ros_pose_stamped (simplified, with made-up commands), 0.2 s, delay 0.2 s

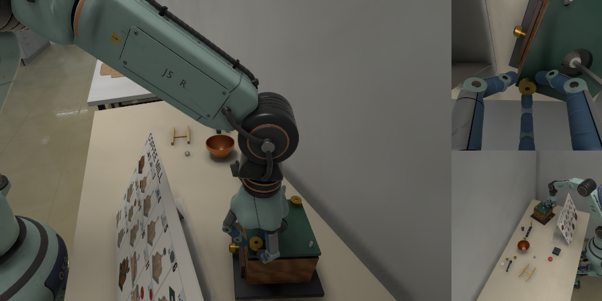R 463 -235 904, 0 -1 -100, 88 -48 0, 30, tips 0 -23 146, 20 12 147, -20 12 146. Base. Camera 316 -458 1303, 30 76 -57, 93 -37 -1
pose: {position: {x: 0.4634, y: -0.2352, z: 0.9038}, orientation: {x: 0.860, y: 0.511, z: -0.001, w: 0.003}}
gripper: {position: 0.0302}
thumb: {thumb_x: 0.0000, thumb_y: -0.0231, thumb_z: 0.1464}
index: {index_x: 0.0198, index_y: 0.0116, index_z: 0.1468}
middle: {middle_x: -0.0199, middle_y: 0.0118, middle_z: 0.1462}
base: {forward: 0.0000, left: 0.0000, turn_left: 0.000}

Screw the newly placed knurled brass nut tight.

pose: {position: {x: 0.4623, y: -0.2367, z: 0.9038}, orientation: {x: 0.551, y: 0.835, z: -0.001, w: 0.000}}
thumb: {thumb_x: 0.0000, thumb_y: -0.0226, thumb_z: 0.1463}
index: {index_x: 0.0194, index_y: 0.0116, index_z: 0.1467}
middle: {middle_x: -0.0196, middle_y: 0.0116, middle_z: 0.1461}
base: {forward: 0.0001, left: 0.0000, turn_left: 0.000}
